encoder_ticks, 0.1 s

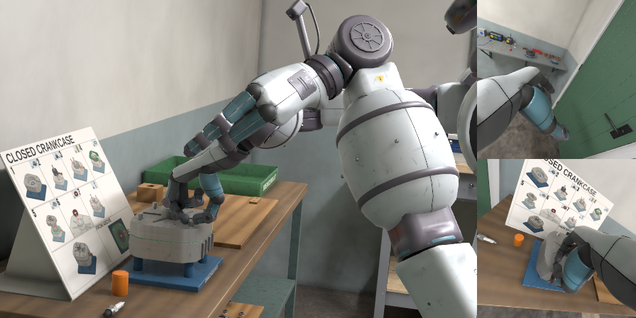R joints 111 16 -88 109 48 -101 101, 675 127 984, 0 1 -100, 97 -23 0, 0, tips 25 44 133, 28 71 137, 9 54 83. L joints 37 55 33 139 24 -115 108, 532 589 1232, 79 5 -61, 9 -100 4, 68, tips 21 2 153, 21 -118 155, 9 -54 93. Torso joints 440. Base. Camera 272 1553 1380, 21 -96 -17, -97 -23 7
3307,2232,1050,3283,2598,900,3202,0,25,44,133,28,71,137,9,54,83,2469,2677,2424,3626,2327,735,3273,68,21,2,153,21,-118,155,9,-54,93,440,0,0,2048

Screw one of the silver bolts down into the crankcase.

3318,2254,1042,3299,2598,961,3135,5,25,37,134,27,78,137,9,54,85,2474,2680,2423,3626,2329,732,3274,68,21,2,153,21,-118,154,9,-54,93,439,0,0,2048
